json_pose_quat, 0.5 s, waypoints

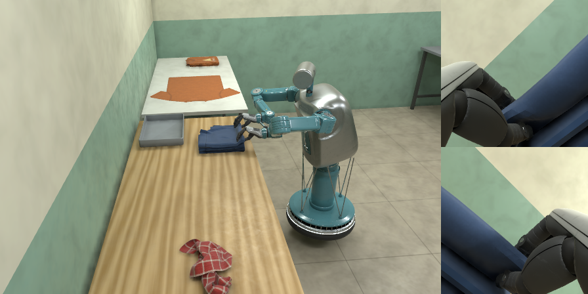R 591 -96 59, 76 -2 -65, 65 -2 76, 3, tips 15 33 125, 22 50 126, 8 51 125. L 596 96 58, 76 -2 -65, -65 2 -76, 3, tips 16 -34 124, 21 -52 126, 6 -52 127. Base. Camera 842 2009 1018, -6 -88 -46, -100 8 -2
{"right": {"position": [0.591, -0.096, 0.059], "rotation": [0.300, 0.649, 0.634, 0.295], "gripper": 0.003, "thumb": [0.015, 0.033, 0.125], "index": [0.022, 0.050, 0.126], "middle": [0.008, 0.051, 0.125]}, "left": {"position": [0.596, 0.096, 0.058], "rotation": [0.292, -0.631, 0.652, -0.301], "gripper": 0.003, "thumb": [0.016, -0.034, 0.124], "index": [0.021, -0.052, 0.126], "middle": [0.006, -0.052, 0.127]}, "base": [0.000, 0.000, 0.000]}

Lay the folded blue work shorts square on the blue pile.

{"right": {"position": [0.594, -0.096, 0.064], "rotation": [0.298, 0.650, 0.635, 0.293], "gripper": 0.037, "thumb": [0.015, 0.021, 0.124], "index": [0.021, 0.073, 0.126], "middle": [0.004, 0.072, 0.125]}, "left": {"position": [0.599, 0.096, 0.062], "rotation": [0.291, -0.632, 0.653, -0.299], "gripper": 0.039, "thumb": [0.015, -0.019, 0.124], "index": [0.021, -0.073, 0.125], "middle": [0.004, -0.072, 0.125]}}
